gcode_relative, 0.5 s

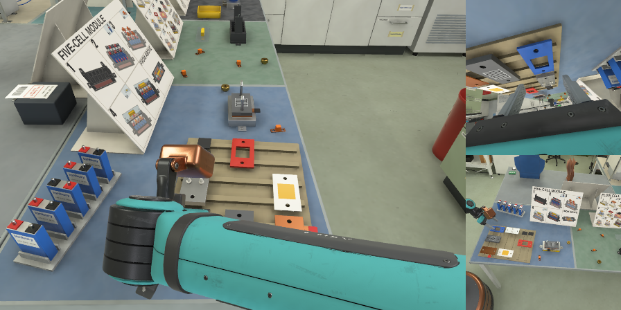R 453 -434 79, -14 -69 -71, 98 -19 0, 74. Base. Camera 424 -61 541, -12 -75 -65, -99 14 2

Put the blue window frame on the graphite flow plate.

G91 G1 X-1.0 Y-7.6 Z-21.1
